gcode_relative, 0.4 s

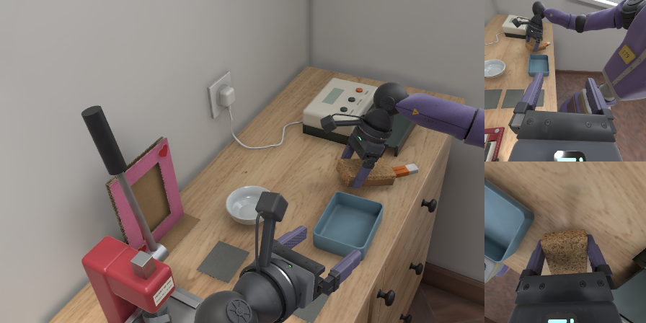R 465 -263 38, 29 29 -91, 71 -70 0, 61. L 350 125 251, -16 -96 -24, -99 15 8, 68. Camera 180 510 727, 46 -63 -62, -84 -53 -9

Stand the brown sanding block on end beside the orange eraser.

T1 G91 G1 X0.0 Y-6.6 Z21.8 A11.6 B-11.4 C-3.7 S51.8
